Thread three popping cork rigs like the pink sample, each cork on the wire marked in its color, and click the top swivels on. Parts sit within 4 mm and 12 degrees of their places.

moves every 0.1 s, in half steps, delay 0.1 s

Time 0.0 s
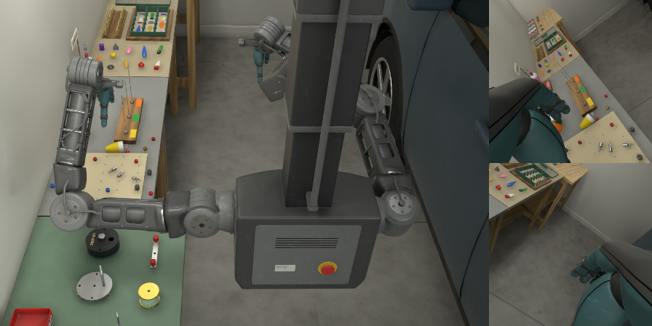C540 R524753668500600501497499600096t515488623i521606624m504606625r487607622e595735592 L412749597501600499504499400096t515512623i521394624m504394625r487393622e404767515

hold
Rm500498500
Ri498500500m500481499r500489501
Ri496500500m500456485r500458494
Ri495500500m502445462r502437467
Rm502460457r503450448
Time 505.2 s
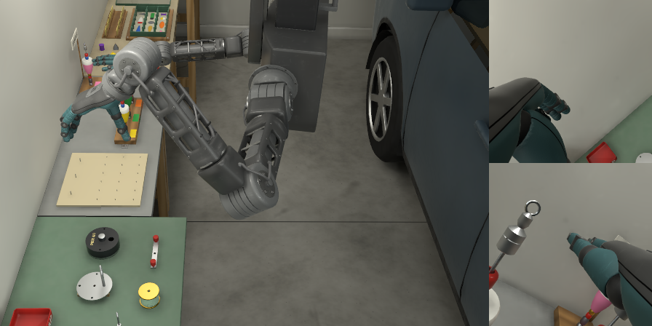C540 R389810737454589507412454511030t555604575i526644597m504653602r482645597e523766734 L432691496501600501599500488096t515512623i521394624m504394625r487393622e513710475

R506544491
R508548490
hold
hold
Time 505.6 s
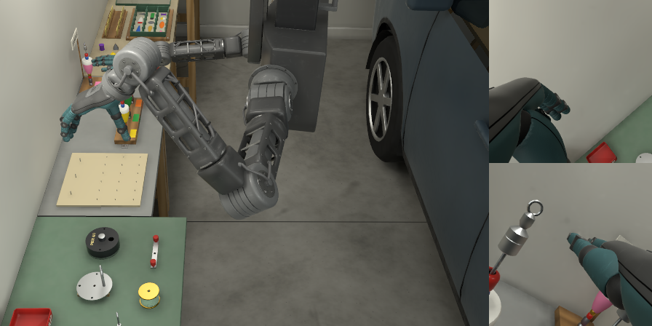C540 R389810737455589507412454511030t555604575i526644597m504653602r482645597e522767734 L432691497500600501599500488096t515512623i521394624m504394625r487393622e513710475

hold
R507530495
R504516497
R500500500
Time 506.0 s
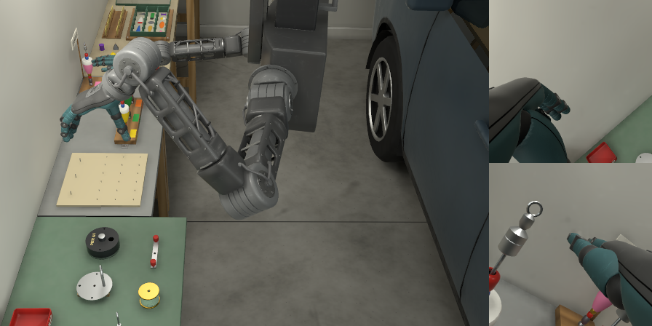C540 R389810737456589507411455511030t555604575i526644597m504653602r482645597e522766734 L432691496501600501599500488096t515512623i521394624m504394625r487393622e513710475

R498486502
R500474502
R506460501
R526444497
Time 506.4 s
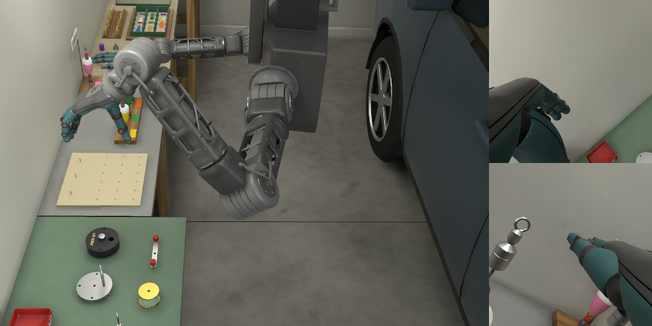C540 R389806737454589507412454512030t555604575i526644597m504653602r482645597e522765735 L433691496501600500599499488096t515512623i521394624m504394625r487393622e513710475

R548430495e550472538
R568432492e567466543
R579442489
R589456486
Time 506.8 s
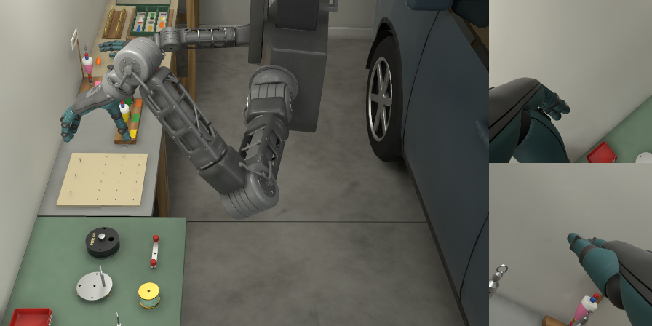C540 R400793736453588507413453512030t555604575i526644597m504653602r482645597e532761742 L433691496501600501599499488096t515512623i521394624m504394625r487393622e513710475

R589464488
R575472488
R555480492
R535490493
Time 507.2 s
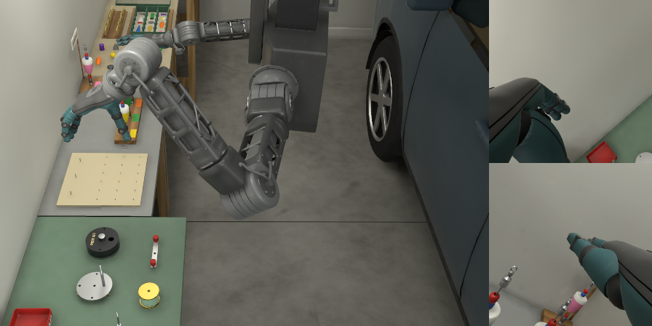C540 R417786733453588506413453512030t555604575i526644597m504653602r482645597e548753747 L433691496501600501599499488096t515512623i521394624m504394625r487393622e513710475

R522494498
R510498498
hold
hold
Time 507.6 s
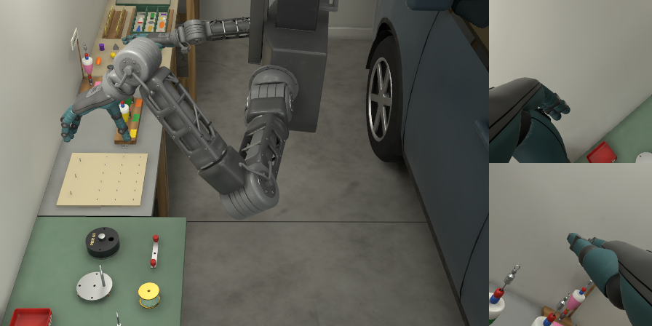C540 R421784732453588506413453512030t555604575i526644597m504653602r482645597e553751748 L433691496501600501599499488096t515512623i521394624m504394625r487393622e513710475

hold
hold
hold
hold
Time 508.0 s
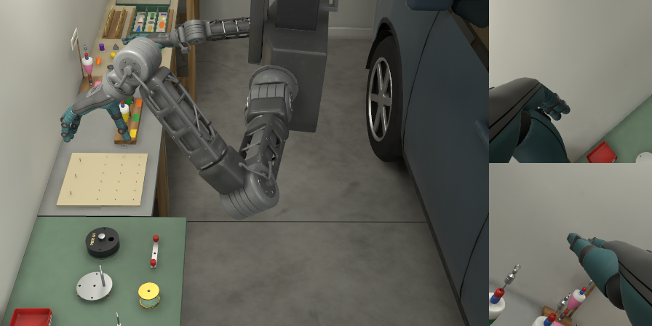C540 R421785732453588506413453512030t555604575i526644597m504653602r482645597e553751748 L433691496501600500599499488096t515512623i521394624m504394625r487393622e513710475

hold
hold
hold
hold
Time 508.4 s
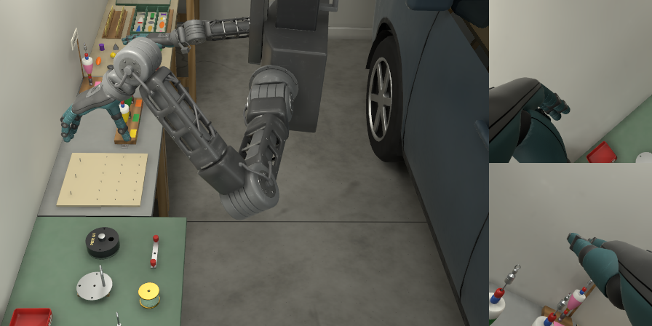C540 R421785732453588506413453512030t555604575i526644597m504653602r482645597e553751748 L433691496501600500599499488096t515512623i521394624m504394625r487393622e513710475

done
